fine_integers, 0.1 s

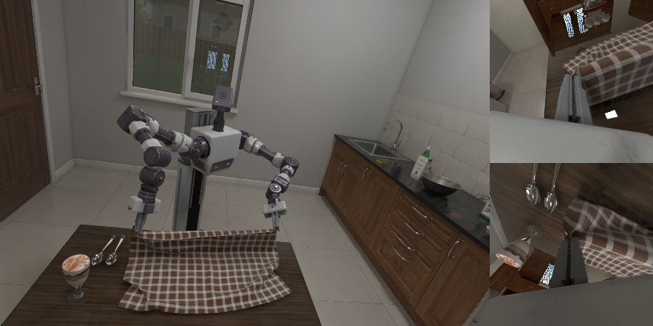R 306 -639 130, 15 -33 -93, 12 94 -32, 2. L 645 -162 136, 63 -71 -32, -75 -45 -48, 2. Camera 1066 -1094 832, -54 75 -38, 76 63 18
30586,-63867,13010,1393,29300,-4964,229,64456,-16171,13614,18666,-15352,17146,196

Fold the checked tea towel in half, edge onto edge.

24690,-60057,6138,1151,30981,-4198,489,58579,-12453,6511,19110,-15835,15998,0
